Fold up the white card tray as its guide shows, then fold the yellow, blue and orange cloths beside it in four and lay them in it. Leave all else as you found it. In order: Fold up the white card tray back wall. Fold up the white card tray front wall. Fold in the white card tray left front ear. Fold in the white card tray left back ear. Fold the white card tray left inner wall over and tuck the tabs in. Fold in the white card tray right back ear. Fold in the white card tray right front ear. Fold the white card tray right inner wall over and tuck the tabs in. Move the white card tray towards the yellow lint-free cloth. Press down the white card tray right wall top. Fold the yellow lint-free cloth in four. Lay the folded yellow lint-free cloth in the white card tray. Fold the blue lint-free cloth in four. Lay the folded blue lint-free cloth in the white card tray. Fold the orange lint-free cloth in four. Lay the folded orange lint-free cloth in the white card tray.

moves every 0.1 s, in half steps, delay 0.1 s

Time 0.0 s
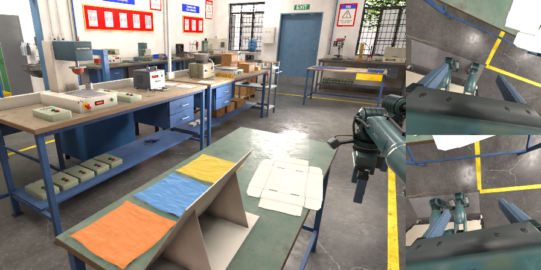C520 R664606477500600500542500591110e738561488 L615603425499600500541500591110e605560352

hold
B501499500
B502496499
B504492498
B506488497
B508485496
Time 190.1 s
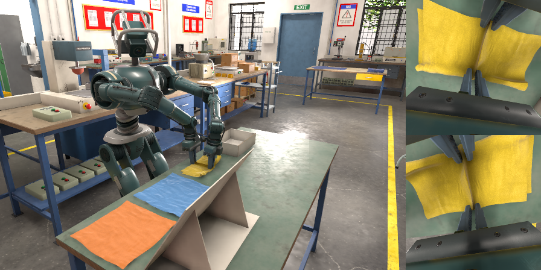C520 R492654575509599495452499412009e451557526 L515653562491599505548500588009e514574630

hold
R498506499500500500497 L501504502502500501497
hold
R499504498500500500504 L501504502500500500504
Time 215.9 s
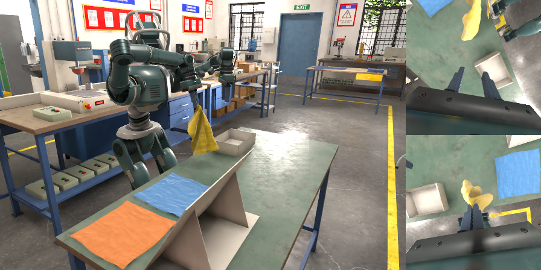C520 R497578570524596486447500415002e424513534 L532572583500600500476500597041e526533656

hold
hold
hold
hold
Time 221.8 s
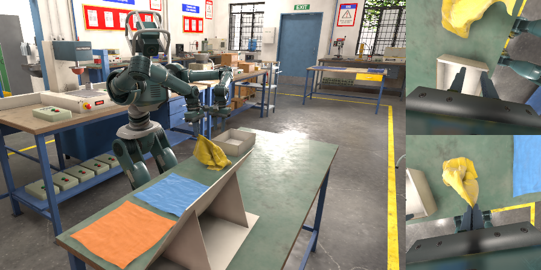C520 R495617576512599493448500415002e441529532 L527619606500600500415500552035e538552679

R432544535510500517500 L523506471e495498474
R439544532510502515500 L523508471
R446542528509500513500 L525506472
R458534523507500512500 L524508474
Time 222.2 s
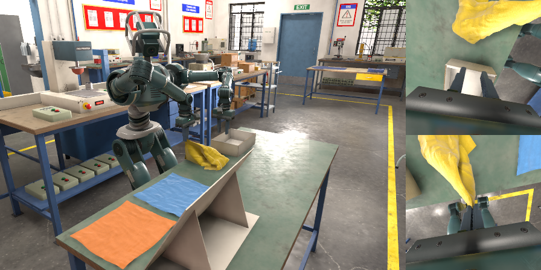C520 R481627584499600501448500415002e442533532 L532620600500600500415500553035e537552673

R472524517504500509500 L522506475
R487514509503500505500 L513504483
hold
hold
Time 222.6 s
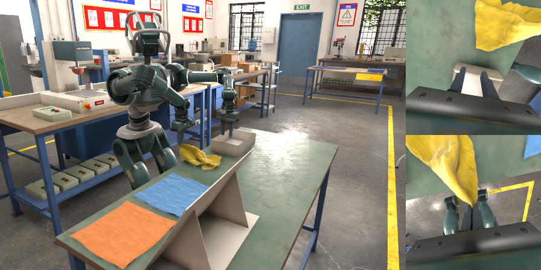C520 R474632587492600504448500415002e444537531 L536622595500600500415500553035e536554668

hold
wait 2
L501500502
hold
hold
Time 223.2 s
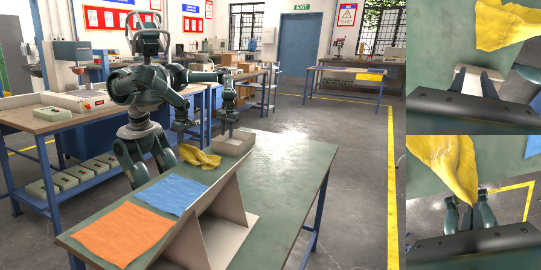C520 R474632587492600505448500415002e444537531 L536622595500600500415500553035e536554669

hold
L493504490500514500500
L485510479500530500503
L483512472500538500500
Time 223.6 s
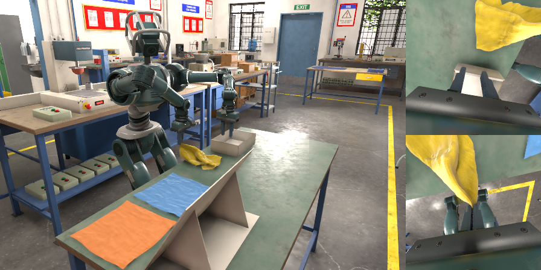C520 R474632587492600504448500415002e444537531 L536622595500600500417500556035e536554668

L481512472499538502500
L482512474499538502500
L484514477498538499500
L483516479498536499500e492506477
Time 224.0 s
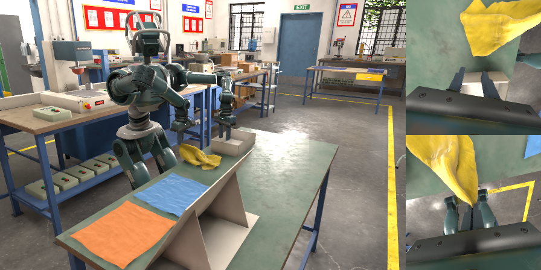C520 R474632587492600504448500415002e444537531 L532624589499600500436499577038e534557662

L485516479500536500503e490502476
L487518480500536500500
L487518480500536500500
L487518480500536500500
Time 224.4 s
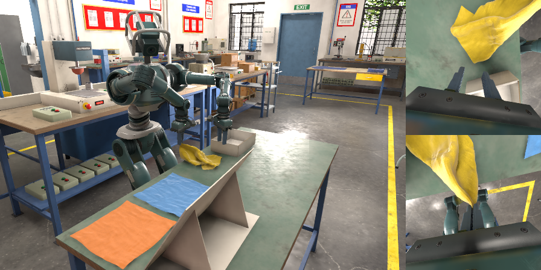C520 R474632587492600505448500415002e444537531 L529628584500600500459500591041e532558657

L487518480498536499500
L485518481498538499500
L487518482500536500500
L487518480500536500500
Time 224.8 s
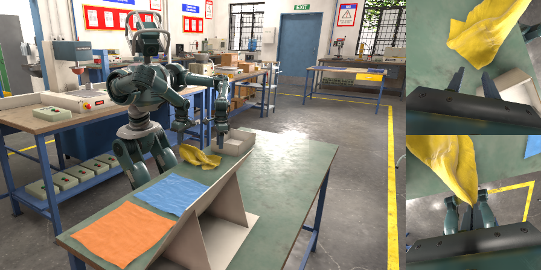C520 R474632587492600504448500415002e444537531 L526632580500600500485500599041e530561653

L487520480500536500500
L487520482500536500500
L487524482500536500500
L485528481498534499500e486512477
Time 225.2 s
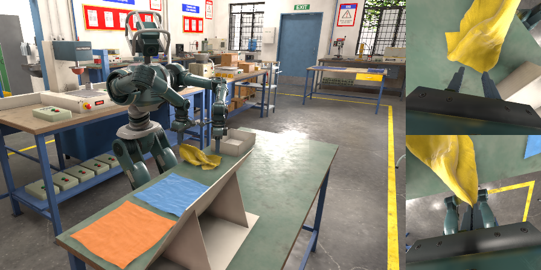C520 R474632587492600504448500415002e444537531 L523636576500600500512500599041e527565649

L487530482498532499500
L491520489500520500500
hold
hold
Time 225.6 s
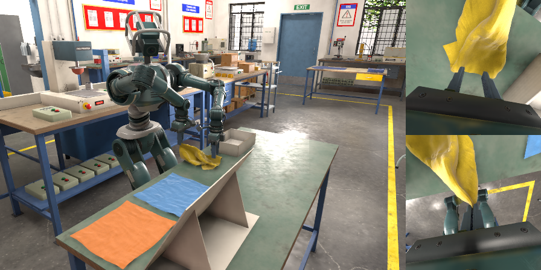C520 R474632587492600505448500415002e444537531 L520642572500600500533500594041e524568645

hold
L503526497
L506550493
L504552495
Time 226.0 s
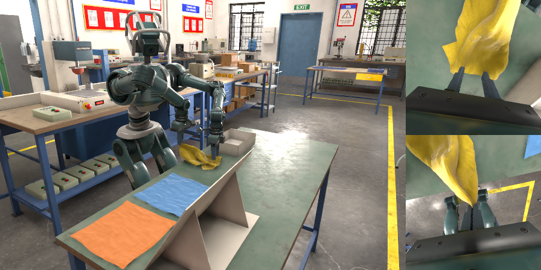C520 R474632587492600504448500415002e444537531 L521645572500600500533500594041e523569644

L501536498
L500522500
L500512500
L500510500
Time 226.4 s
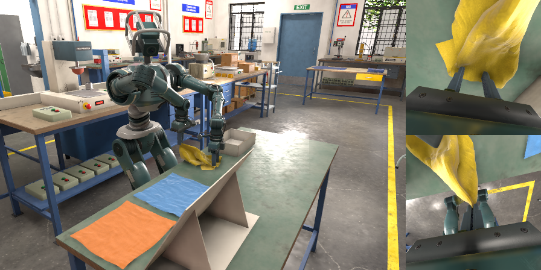C520 R474632587492600504448500415002e444537531 L521652571500600500533500594041e521574643

L500510500
hold
L499506502500500500494
hold
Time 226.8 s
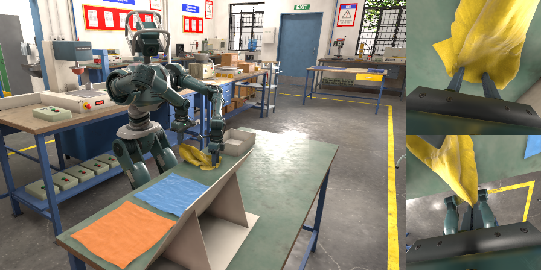C520 R474632587492600504448500415002e444537531 L521653571500600500533500594041e521575643

hold
hold
L500506500502500501493
hold
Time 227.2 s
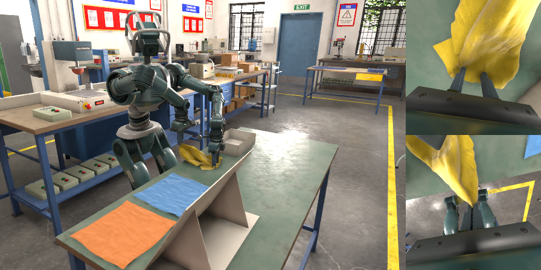C520 R474632587492600504448500415002e444537531 L521653571500600500534500594030e521575643

hold
hold
L499504502500500500495
hold
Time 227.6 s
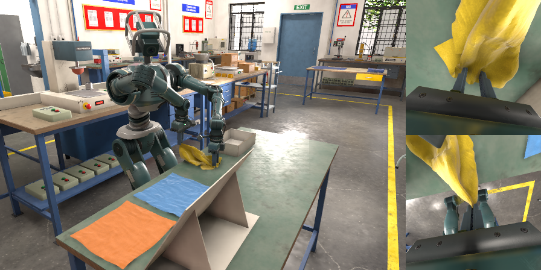C520 R474632587492600504448500415002e444537531 L521653571500600500534500594024e521575642

hold
hold
R500500500 L499504502502500501493
hold
hold
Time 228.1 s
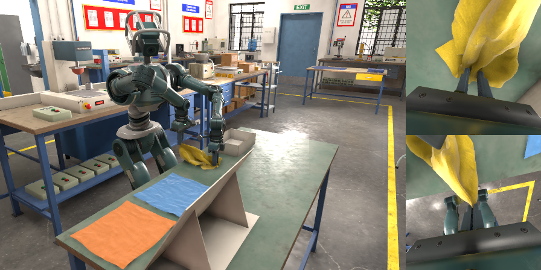C520 R474632587492600504448500415002e444537531 L521653571500600500534500594016e521575643

hold
L499504502500500500494
hold
hold
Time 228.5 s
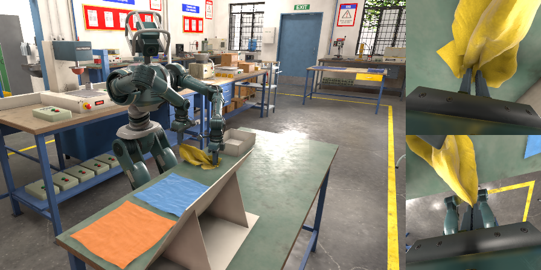C520 R474632587492600504448500415002e444537531 L521653571500600500534500594011e521575643

hold
L499504502500500500497
hold
hold
hold
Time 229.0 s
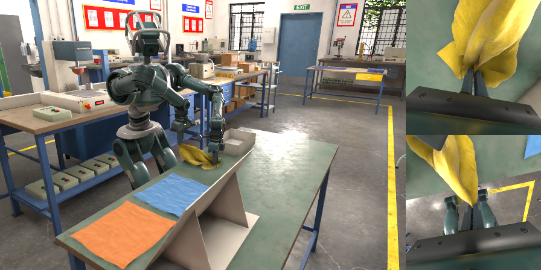C520 R474632587492600504448500415002e444537531 L521653571501600499534500594006e521575643

L502502501502500501497
hold
hold
hold
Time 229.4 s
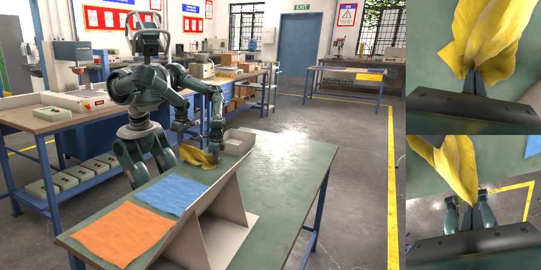C520 R474632587492600505448500415002e444537531 L521653571500600500534500594002e521575643

L499502502500500500497
hold
hold
R493490494501496498500 L505476505500492500504
R487480486501490498500 L507450510500482500500e519464514
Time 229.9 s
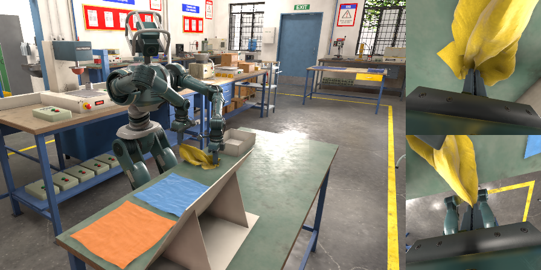C520 R474632587492600505448500415002e444537531 L521653572500600500533500594002e521575643

R483474481501488498500 L508438515500476500500
R484476477499486498500 L507442519500474500500
R485478473499484498500 L507446521499472502500
R486478469500484500500 L504450524502470501500
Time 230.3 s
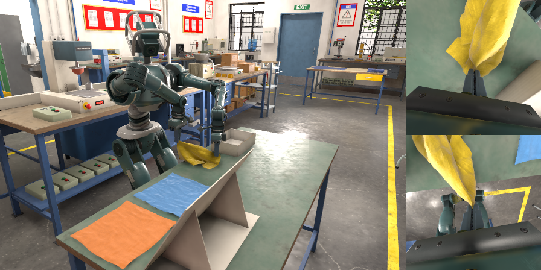C520 R471627583494600504456501410002e437535528 L523640575501600499516500599002e525567647

R489480466501482498500 L499454527502468501500
R491482464499480498500e460490487 L496456528500466500500
R494484463499480498500e462490489 L496458530500464500500e517468530
R496484462499480498500e458498486 L493462531502462501500e513468527
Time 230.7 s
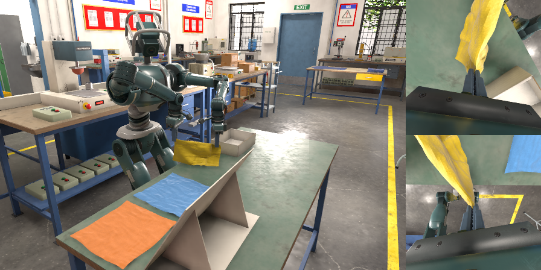C520 R468623576495600503469501405002e428533524 L522630581500600499491501600002e530561653

R499486460499480498500e456514479 L489466532502460501500
R501486461499480498500e458524480 L485468531500462500500
R505488460499478498500 L483472531500462500500
R507488462499478498500 L481474530500462500500
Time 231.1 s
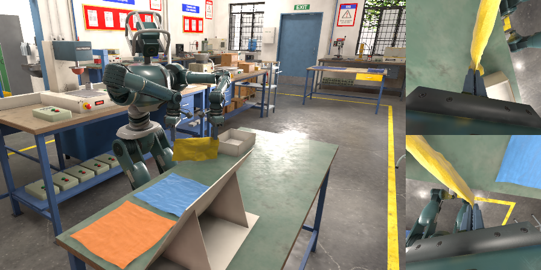C520 R468620567497600502484501401002e419535521 L520623588500600499464501593002e533555659

R508490465499480498500 L478476527502462501500
R512492466499482498500 L478478527502464501500
R513492468499482498500 L476484524502466501500
R515494471499482498500 L477486523500468500500
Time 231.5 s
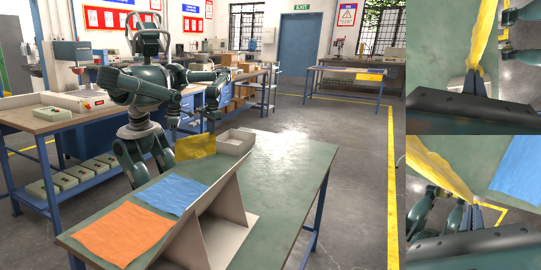C520 R470618559498600501499501400002e413537519 L515618594500600500440500580002e534552664

R513494475499484498500 L476488518500470500500
R512496479498486499500 L479490517500472500500e500486506
R512498480498488499500 L480494513500476500500e500486506
R511500484500488500500 L484496512500480500500
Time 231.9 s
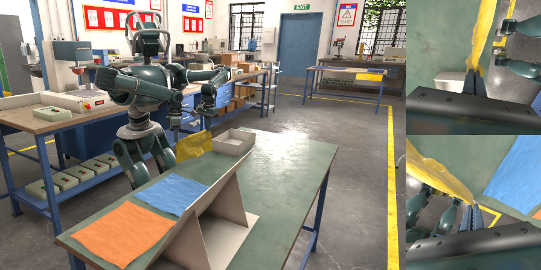C520 R473616554500600500511500401002e411537519 L510616597500600500424500565002e535549667

L491500508
R501500496 L497500503502496501500
R501500498498500499500
hold
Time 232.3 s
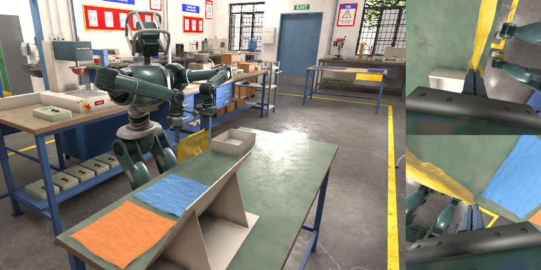C520 R474616553500600500515500401002e411538518 L508615599500600500419500559002e535548668

hold
R498500499
hold
hold
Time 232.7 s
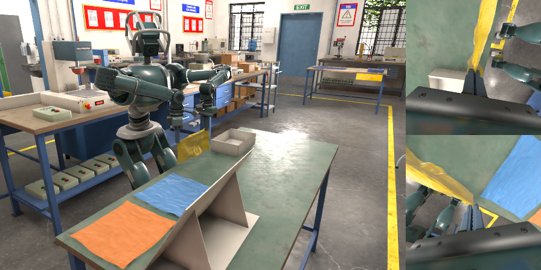C520 R474616553500600500515500401002e411538518 L508615599500600500419500559002e535548667

hold
hold
hold
hold
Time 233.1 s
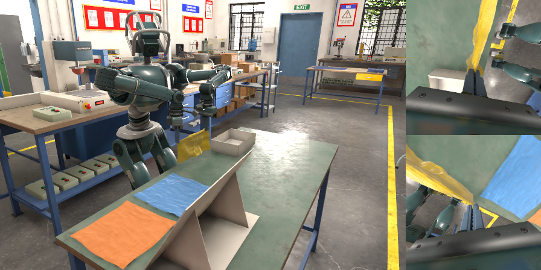C520 R474616553500600500515500401002e411538518 L508615599500600500419500559002e535548667

hold
hold
R475508514 L472508519500498500500
R451518528 L443518538500492500500
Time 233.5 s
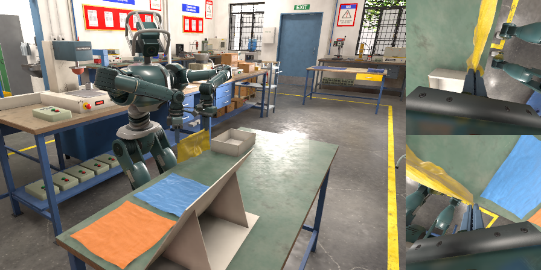C520 R474617553500600500515500401002e411538518 L508615599500600500419500559002e535548667

R438526534500498500500e468528489 L431526545501488498500
R441534533500494500500 L434534542501488498500
R449546527500492500500 L446546535
R460552522499492502500 L461554526502498501500
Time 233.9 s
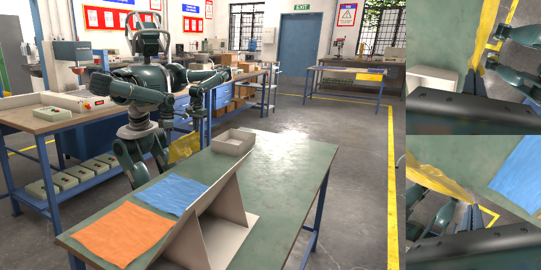C520 R462623560501600500518500402002e406542517 L494621608501600499415501553002e535550668

R478552512499494502500e505532495 L479552515e501524488
R496544501e508536494 L499544502e496518493
R520532487500504500500 L522534488
R540522476500510500500 L541524479
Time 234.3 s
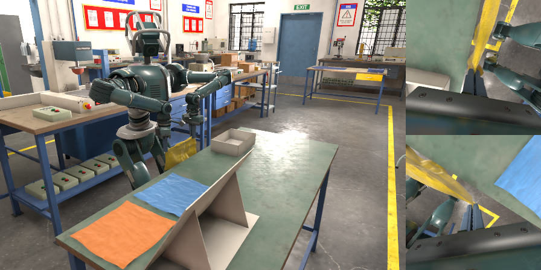C520 R459633562500600500522500402002e406549516 L491631610500600500415500552002e535555666

R553514467500514500500 L554514470
R558510464498518499500 L560510465
R560508463498522499500 L562508464501500502500
R560510463500524500500 L562510464504500507500
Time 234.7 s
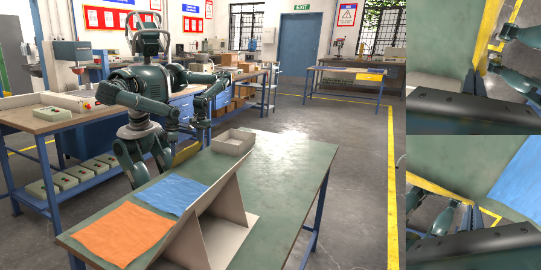C520 R470635555500600500511500401002e412550516 L501634603500600500415500552002e535557666

R560512463500524500500 L562514464506500508500
R561516461500524500500 L562518464504502507500e492514477
R560522463498524499500 L560524465504502507500
R558528464498524499500 L559528467504500507500
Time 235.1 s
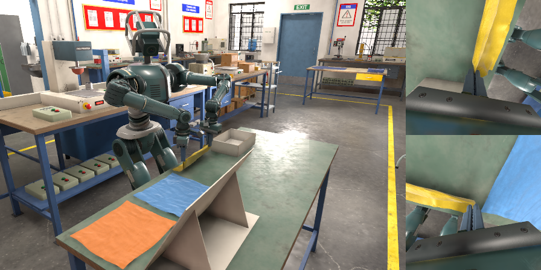C520 R483638547500600501494501400002e419552517 L514637595494600504415493552002e534561663

R554532465500524500500 L556534470506500508500
R551534467500522500500 L554534472504500507500
R546534471498518499500 L546536476504500507500
R538534476498516499500 L539534480506502508500
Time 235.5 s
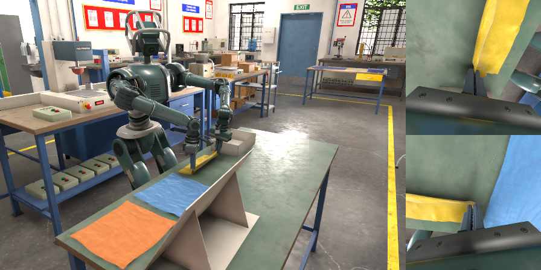C520 R494645541500600501479501402002e428556520 L525644588488599507415486551002e531567657

R526528480498512499500 L529528485505502505500
R516522486498508499500 L522522490503500503500
R511514491 L514516496503500503500
R506510493500504500500 L509510498
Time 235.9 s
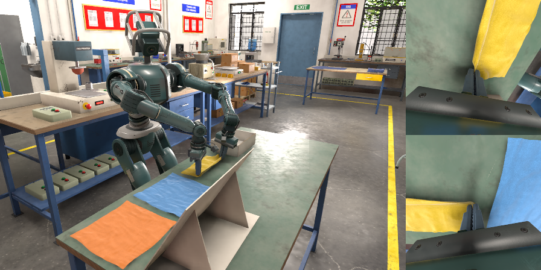C520 R499650537500600500473500404002e433560522 L531649585484598510416481551002e526573650

L504506501501500502500
hold
hold
hold
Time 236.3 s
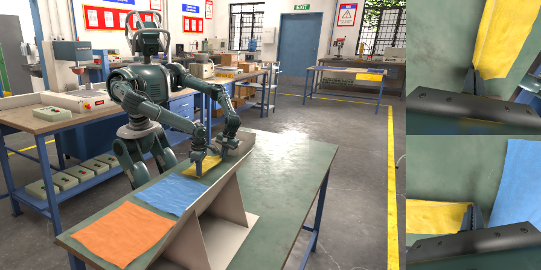C520 R500651537500600501472501404002e434561522 L531650584482598510416479551002e525574648

R498500493498500501510 L504500501501502498512
R494500490498500501516 L506500502501502498518
R494498490 L506500500
R496496493500502500505 L505498497500500500511
R495488495 L505490495
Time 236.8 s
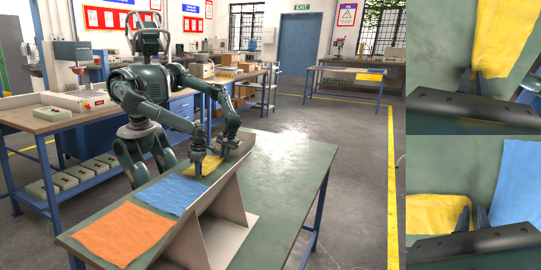C520 R499651536500600500472500404018e434561522 L532650585483598511416480551020e525574648

R494480498500500500508e491482495 L509480496499502502508
R492470506500504500500e490474497 L512466495498514501500
R490464514500508500506 L513460498495526503504e505476495
R487468523501508498500 L508470500495534505500
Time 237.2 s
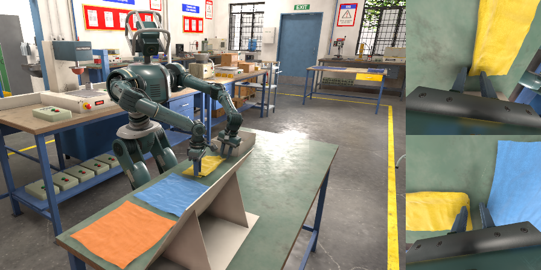C520 R497647535500600500470500404028e432558521 L534646584482598511419479555030e525572648

R487476530499508498505 L503486503493536504504
R486486535499508498500 L499496502493538504500
R485488537499508498506 L499496502493538502504
R485490537499508498500 L499496502493538502500
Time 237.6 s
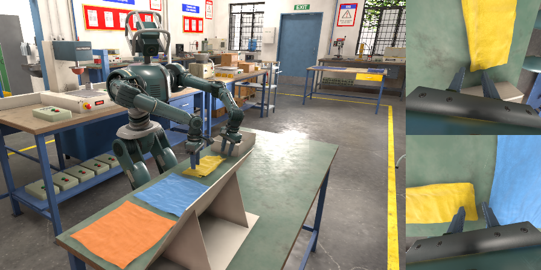C520 R495642541502600499465500407039e429554520 L535642584482598511437480575038e526570648

R486492535499508498505 L499496502493538504504
R487494538499508498500 L499498502493538504500
R490494537499508498503 L499498502493538504504
R495496538499506498500 L499496502493538504500
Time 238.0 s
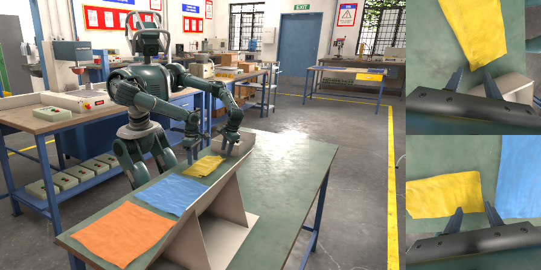C520 R492640549504600498459499409050e429552520 L534641584483598511461483590046e526570649

R500498537501506498504 L499496502493538504504e503492503
R504500537501506498500 L498496501493538502500
R505502535501504498503 L499496502493536502504
R507502535498504499500 L499496502493536504500
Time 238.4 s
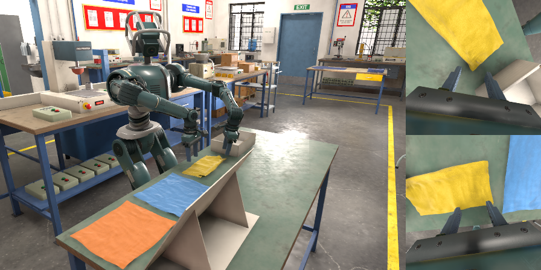C520 R492639557505600497454500411057e432552521 L534640585484598510489488599054e527569650

R506502537500504500503 L499496504495538505504
R506502537501504498500 L499496504495538505500
R505502535501504498504 L499498502493538504504
R507502535499504498500 L499498502493538504500
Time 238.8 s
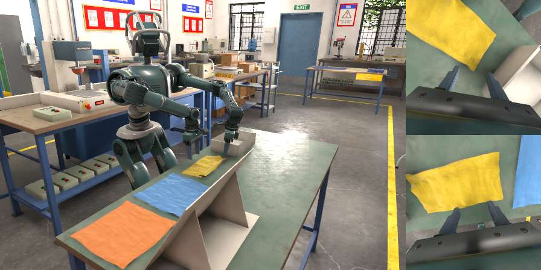C520 R493640565506600496452500412063e437553524 L534639585483598511517492598062e528569651

R506502537498506499503 L499496502493538504504
R504502537500506500500 L499496502493536504500e503492505
R505502533501504498500 L499496502493534502500
R505500520 L498498501496522501500
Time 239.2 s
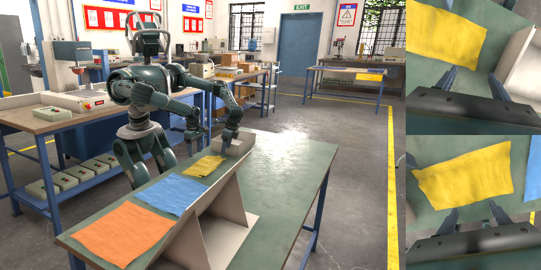C520 R494640573507600495448499414070e443553527 L534639586483598510543498590070e528569652

hold
R500500500 L500500500
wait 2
R501500502
R503500505 B500498500
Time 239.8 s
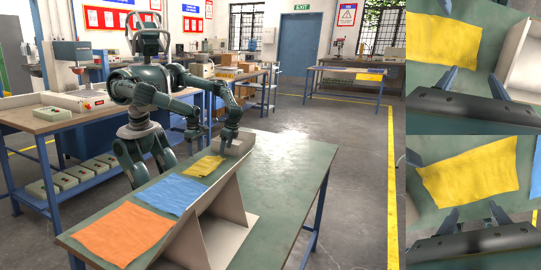C520 R495640576508600495448500415070e444553528 L534638586484598510552500585070e529568652

R506500508 B500495500
R507500510 B500493500
R508500515 B500491500
R511500520 B500489500
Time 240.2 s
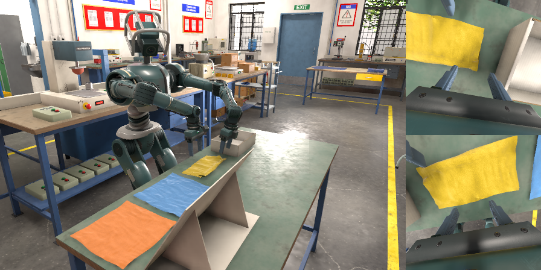C520 R495640576507600495448500415070e445554528 L533638584484598510552500585070e528568651

R511500520 B500488500
R512500522 B500487500
R514500523 B500486500
R516500525e526496524 B500485500
